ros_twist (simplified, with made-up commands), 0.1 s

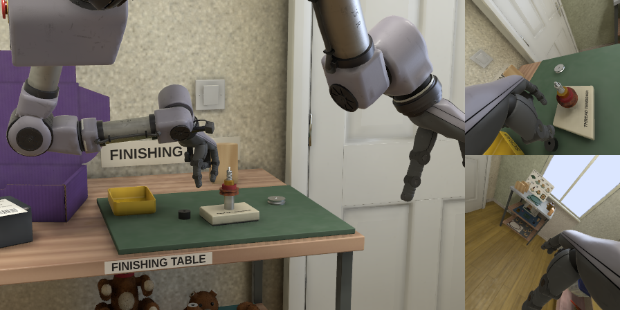R 487 -386 270, 0 0 -100, 100 0 0, 96, tips 15 -12 123, 26 105 124, 5 106 125, -16 106 122, -40 102 103. L 339 413 112, 2 2 -100, -66 -75 -3, 26, tips 15 -18 124, 23 -74 126, 5 -44 74, -11 -40 66, -27 -38 59. Base. Camera -78 -1260 524, 27 94 -20, 96 -28 0

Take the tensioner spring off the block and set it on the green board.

right_twist: {linear: {x: 0.000, y: 0.000, z: 0.000}, angular: {x: 0.00, y: 0.00, z: 0.00}}
right_gripper: {position: 0.096}
right_thumb: {thumb_x: 0.000, thumb_y: 0.000, thumb_z: 0.000}
right_index: {index_x: 0.000, index_y: 0.000, index_z: 0.000}
right_middle: {middle_x: 0.000, middle_y: 0.000, middle_z: 0.000}
right_ring: {ring_x: 0.000, ring_y: 0.000, ring_z: 0.000}
right_little: {little_x: 0.000, little_y: 0.000, little_z: 0.000}
left_twist: {linear: {x: 0.119, y: -0.042, z: 0.110}, angular: {x: 0.01, y: 0.01, z: -0.67}}
left_gripper: {position: 0.026}
left_thumb: {thumb_x: 0.000, thumb_y: 0.000, thumb_z: 0.000}
left_index: {index_x: 0.000, index_y: 0.000, index_z: 0.000}
left_middle: {middle_x: 0.000, middle_y: 0.000, middle_z: 0.000}
left_ring: {ring_x: 0.000, ring_y: 0.000, ring_z: 0.000}
left_little: {little_x: 0.000, little_y: 0.000, little_z: 0.000}
cmd_vel: {linear: {x: 0.000, y: 0.000}, angular: {z: 0.00}}
